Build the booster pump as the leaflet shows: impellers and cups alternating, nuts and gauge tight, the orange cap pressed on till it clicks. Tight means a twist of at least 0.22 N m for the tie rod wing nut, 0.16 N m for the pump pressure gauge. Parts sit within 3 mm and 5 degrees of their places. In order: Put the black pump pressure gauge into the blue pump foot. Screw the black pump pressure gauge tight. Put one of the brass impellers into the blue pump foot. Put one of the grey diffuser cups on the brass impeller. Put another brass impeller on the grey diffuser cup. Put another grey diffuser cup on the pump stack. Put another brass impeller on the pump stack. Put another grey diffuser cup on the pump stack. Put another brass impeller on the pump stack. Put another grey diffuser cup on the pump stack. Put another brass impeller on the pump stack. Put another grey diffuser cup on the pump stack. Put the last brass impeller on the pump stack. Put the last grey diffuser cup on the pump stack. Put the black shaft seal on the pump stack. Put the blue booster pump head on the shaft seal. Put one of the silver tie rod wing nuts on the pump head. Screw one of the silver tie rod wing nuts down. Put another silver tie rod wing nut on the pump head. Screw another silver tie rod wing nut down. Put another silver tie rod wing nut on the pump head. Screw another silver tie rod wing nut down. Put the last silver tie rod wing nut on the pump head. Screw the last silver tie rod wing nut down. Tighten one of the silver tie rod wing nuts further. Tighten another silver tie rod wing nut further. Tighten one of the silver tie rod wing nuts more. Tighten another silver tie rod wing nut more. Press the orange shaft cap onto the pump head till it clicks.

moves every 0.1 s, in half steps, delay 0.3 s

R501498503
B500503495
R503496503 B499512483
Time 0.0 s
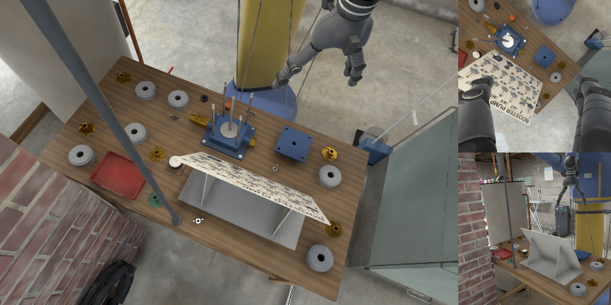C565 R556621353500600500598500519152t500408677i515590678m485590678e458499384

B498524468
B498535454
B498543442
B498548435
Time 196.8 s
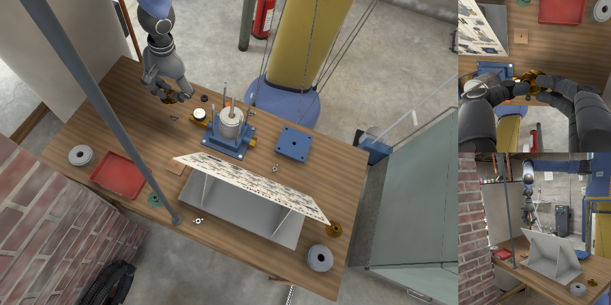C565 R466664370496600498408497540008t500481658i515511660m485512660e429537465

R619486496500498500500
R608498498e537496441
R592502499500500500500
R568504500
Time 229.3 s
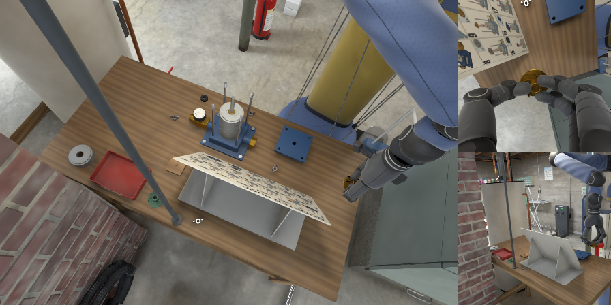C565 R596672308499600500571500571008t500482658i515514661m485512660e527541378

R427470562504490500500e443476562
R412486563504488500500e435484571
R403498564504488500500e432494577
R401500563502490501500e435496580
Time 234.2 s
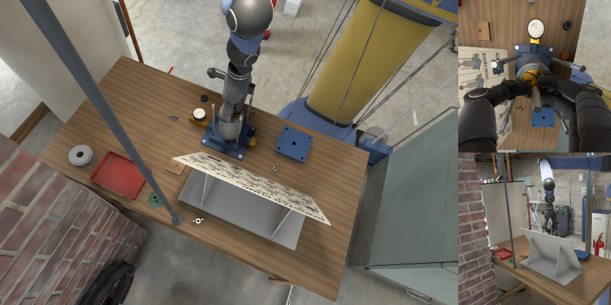C565 R511679369497600505540497592008t500482658i515514660m485512659e477538450

R502496501t500499500i500501500m500501500
R502494501t500498500i500502500m500502500
R504494501t500496500i500504500m500504500
R504492501t500496500i500505500m500505500
R504490501t500489500i500512500m500514500
R502488501t500484503i500519503m500521503
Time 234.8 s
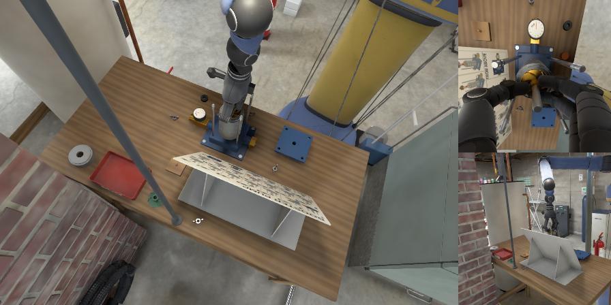C565 R511679369497600505540497592012t500480659i515515660m485513660e477538450

R503480499t500483511i500524516m500526516
R504472500t500476517i500524517m500525517
R507458498t500477513i500518510m500518510
R510444495t500486506i500514504m500514504
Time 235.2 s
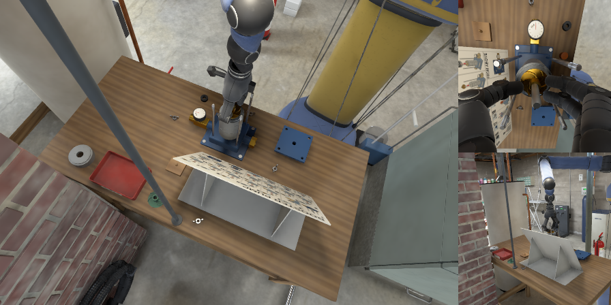C565 R511677369497600505540497592042t500466661i515531663m485531662e477537451

R513434494e505464504
R515430493t500499499
R519432490t500498499
R521434489t500498500
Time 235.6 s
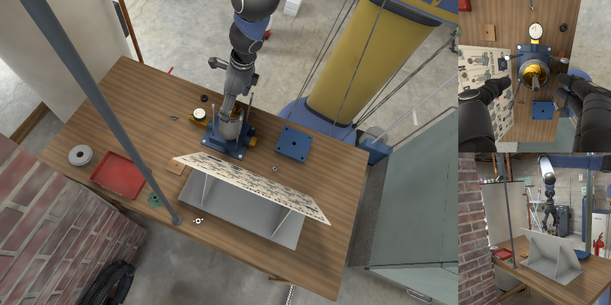C565 R512667368497600505540497592091t500442677i515555678m485556678e477533453

R528444483
R538456480
R547470473e517480461
R551480466
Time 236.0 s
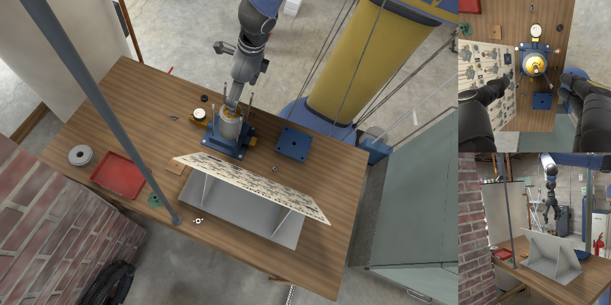C565 R516653365497600504540497592095t500440676i515558678m485558678e479525453

R557490464
R555496467
R547498473
R538496478
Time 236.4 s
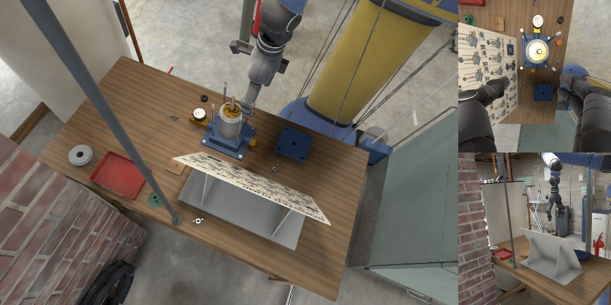C565 R526647359497600505540497592096t500440676i515558678m485558678e482520445

R527496485
R518498492
R510498497
hold
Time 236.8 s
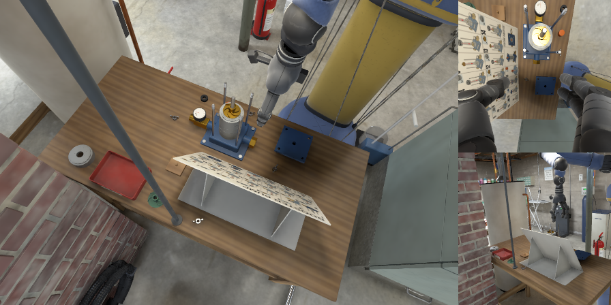C565 R535647353497600505540496592096t500440676i515558678m485558678e486520435

hold
hold
B500497501
B499491502
B499485504
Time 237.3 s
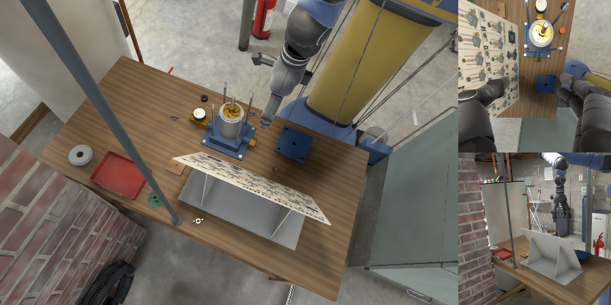C565 R536647352497600505540497592096t500440676i515558678m485558678e487520433

B499480506
B498474508
B498468509
B498464510
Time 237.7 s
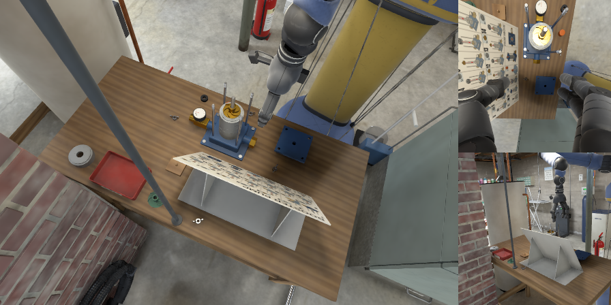C565 R534647354497600505539497592096t500440676i515558678m485558678e484520435

B497460511
B497456513
B498453514
B497452513
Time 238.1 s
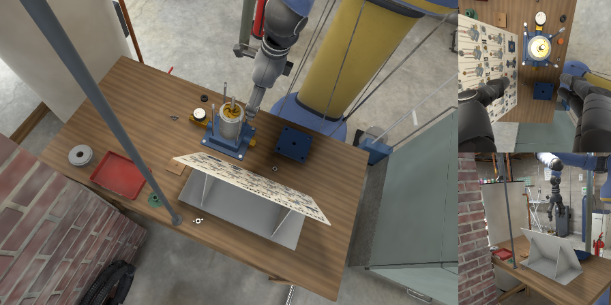C565 R525648359497600505536497593096t500440676i515558678m485558678e474520438

B497451514
B497450515
B497450514
B497451514
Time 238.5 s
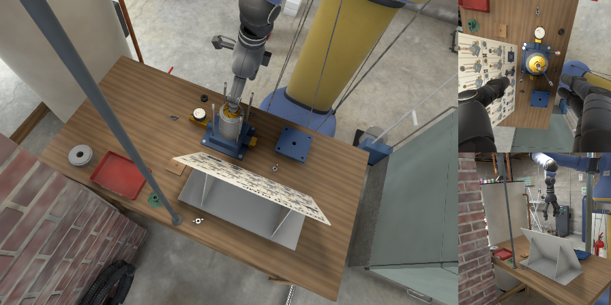C565 R513648365497600505533496594096t500440676i515558678m485558678e459520442

B497453513
B497456512
B498459512
B498463511
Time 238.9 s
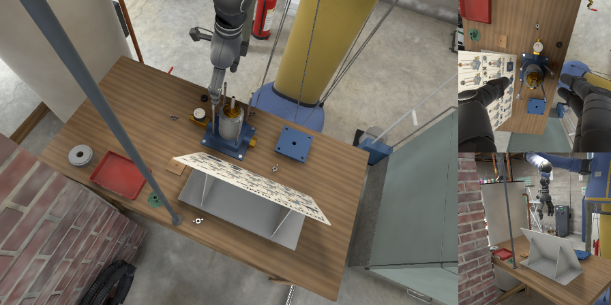C565 R501648371497600505528497596096t500440676i515558678m485558678e444520445

B498468509
B498473508
B499478506
B499484504
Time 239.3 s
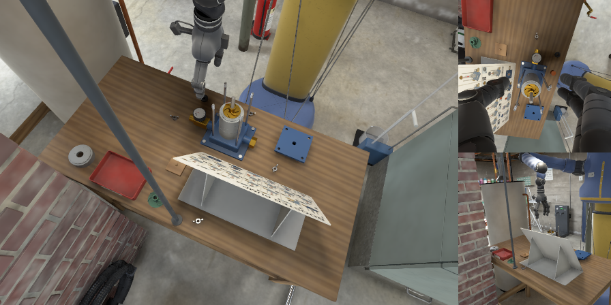C565 R490648375496600505525496597096t500440676i515558678m485558678e430520447

B499491503
hold
hold
hold
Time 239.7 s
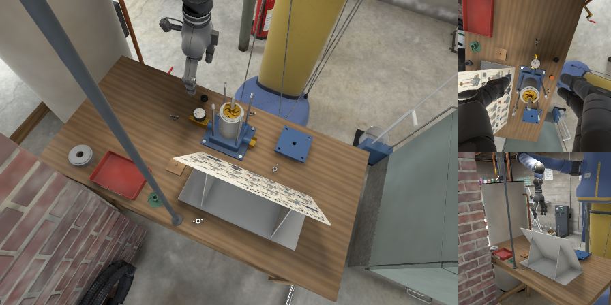C565 R485648377496600504523497597096t500440676i515558678m485558678e423520448

hold
hold
R501490503
R500484500
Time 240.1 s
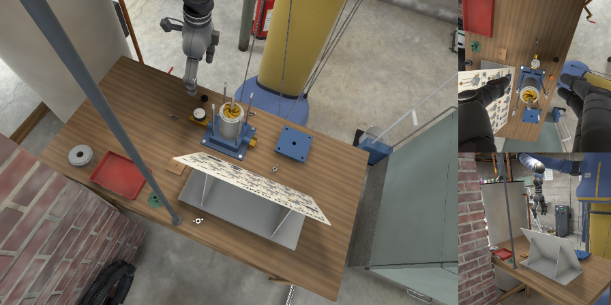C565 R486647377496600505523496597096t500440676i515558678m485558678e422520448

R491484496500498500500
R479490492500496500500
R460502487500492500500
R442514483500490500500
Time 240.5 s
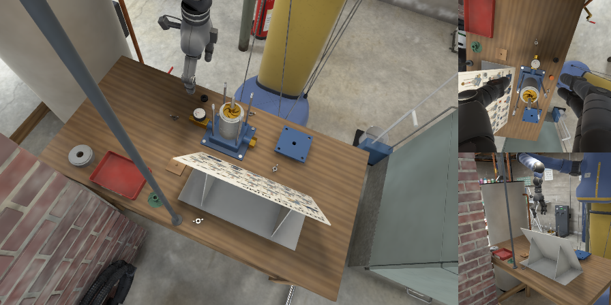C565 R484645377496600504523497597096t500440676i515558678m485558678e422519450

R426532476499486497500
R414548472499484497500e481532516
R408558472498484499500e486532510
R407560469497484501500e490532503
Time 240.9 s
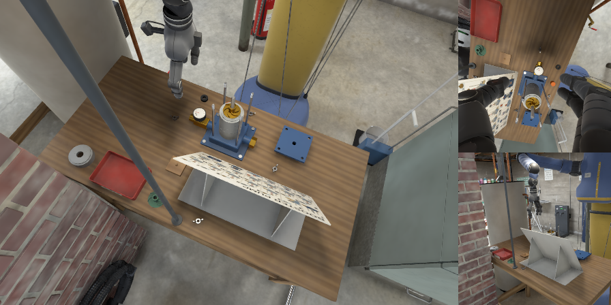C565 R474648373497600504516496599096t500440676i515558678m485558678e420521452

R407560469497484501500
R406560471498484499500
R406560471496484499500
R404560470496484500500
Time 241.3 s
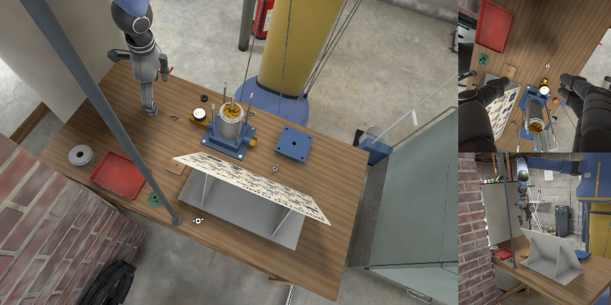C565 R453661366498600504504496600096t500440676i515558678m485558678e417527454

R405558468496484500500e497560490
R407560469496484500500e501564485
R406562471497484501500e508558478
R407560469497484501500e513566471
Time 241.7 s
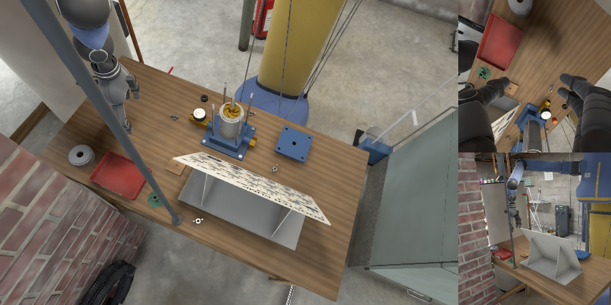C565 R431675360499600503491497600096t500440676i515558678m485558678e416535453

R408558467496484500500e516576470
R407560469496484500500e526574461
R410558472497484503500e537570452
R416554473497484503500e544582446
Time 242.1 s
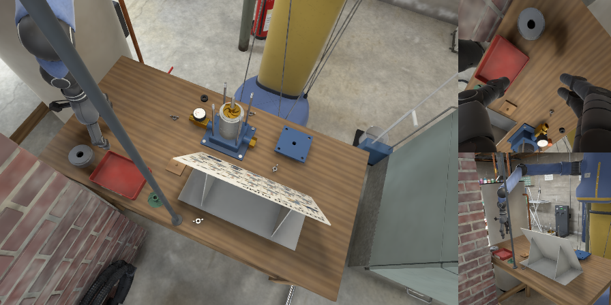C565 R409689352500600502479498598096t500440676i515558678m485558678e417548449

R430544476496488500500e547582449
R445536481497490501500e553574450
R464522488497494503500e543558459
R484510492497496503500e532542472
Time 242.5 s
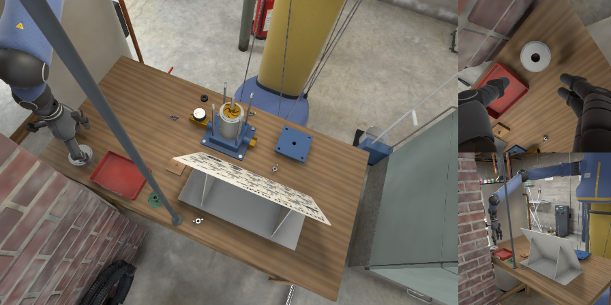C565 R390702346501600502467499595096t500440676i515558678m485558678e424563439

R494502498e524526477
hold
hold
R503496503
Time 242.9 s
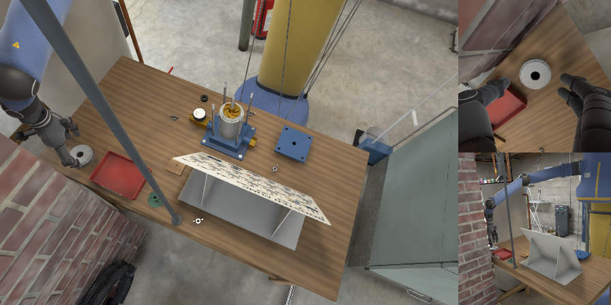C565 R382707343501600500463500593096t500440677i515558678m485558678e431573433

hold
R503502503
R505510504
R504526506
R502536505
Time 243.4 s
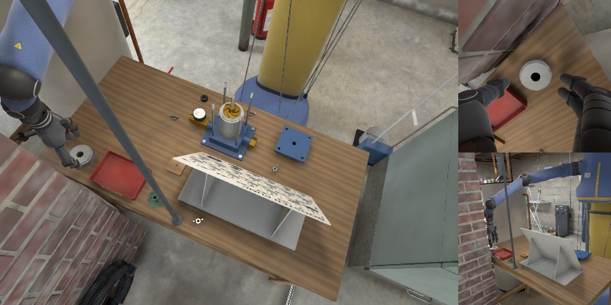C565 R382707343500600500463500593096t500440676i515558678m485558678e431573433

R504542506
R502540505499500502500
R503530508
R504516506
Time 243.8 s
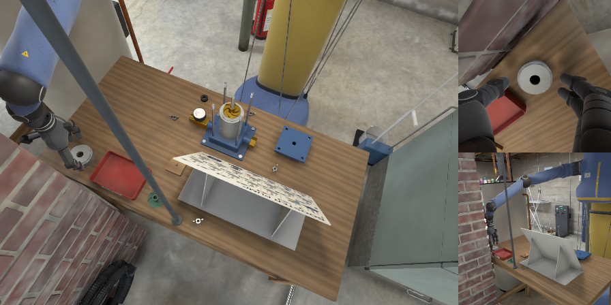C565 R382713344501600500463500593096t500440677i515558678m485558678e434578431

hold
hold
hold
Rt500509500i500492500m500492500
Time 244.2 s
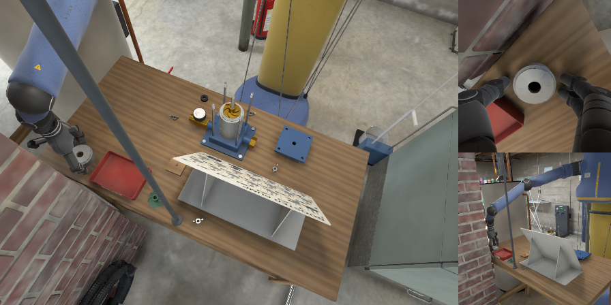C565 R381720344500600500463500593096t500440676i515558678m485558678e437584429

Rt500512500i500488500m500488500
Rt500511499i500488499m500488498
Rt500502499i500496499m500497499
Rt500508500i500493500m500494500
